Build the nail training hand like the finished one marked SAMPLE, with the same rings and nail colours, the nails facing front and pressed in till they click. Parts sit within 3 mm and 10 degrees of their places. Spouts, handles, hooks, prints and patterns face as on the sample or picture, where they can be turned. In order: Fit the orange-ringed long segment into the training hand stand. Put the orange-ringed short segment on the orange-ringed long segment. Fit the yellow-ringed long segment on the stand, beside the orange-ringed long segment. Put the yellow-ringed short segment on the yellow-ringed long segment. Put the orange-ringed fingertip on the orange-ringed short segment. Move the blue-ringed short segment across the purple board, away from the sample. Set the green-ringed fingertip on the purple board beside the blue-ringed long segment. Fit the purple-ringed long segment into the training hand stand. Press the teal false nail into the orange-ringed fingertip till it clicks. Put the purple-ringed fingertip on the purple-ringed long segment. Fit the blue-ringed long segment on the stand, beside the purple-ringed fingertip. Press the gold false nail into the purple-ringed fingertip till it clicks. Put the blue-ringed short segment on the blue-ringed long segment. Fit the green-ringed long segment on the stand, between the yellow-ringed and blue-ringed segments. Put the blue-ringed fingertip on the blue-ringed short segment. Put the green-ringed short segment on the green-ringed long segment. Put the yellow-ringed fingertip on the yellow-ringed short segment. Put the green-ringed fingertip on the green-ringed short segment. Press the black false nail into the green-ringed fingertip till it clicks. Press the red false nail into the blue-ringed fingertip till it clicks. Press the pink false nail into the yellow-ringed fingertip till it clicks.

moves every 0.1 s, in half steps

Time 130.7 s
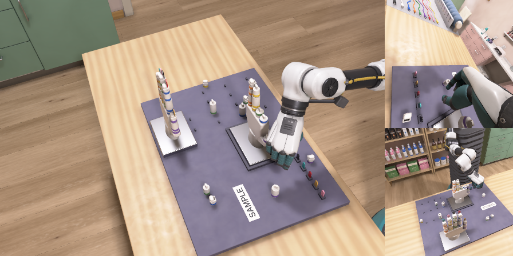C549 R538713395500600500460500408007t515531625i515562625m507543574r490540566l479539559e622672435

R456512435
R472518456
R487514480
hold
hold
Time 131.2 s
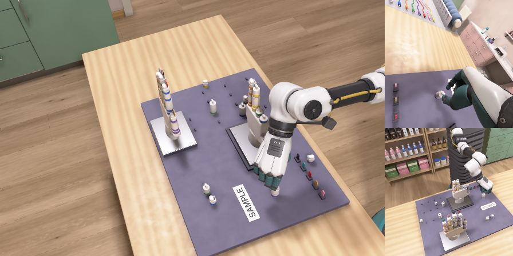C549 R531716384500600500460500408007t515531625i515562625m507543574r490540566l479539559e616663423

hold
hold
hold
R504504499
R505512497500498500500
R505516497
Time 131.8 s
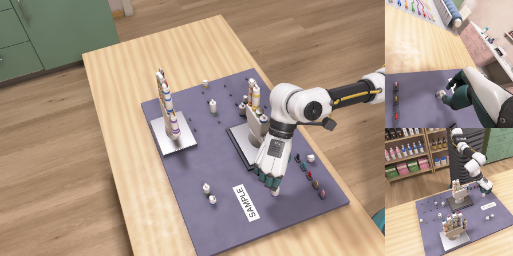C549 R531718384500600500460500408007t515531625i515562625m507543574r490540566l479539559e616663423

R502512498
R502510500
R504506501
hold
hold
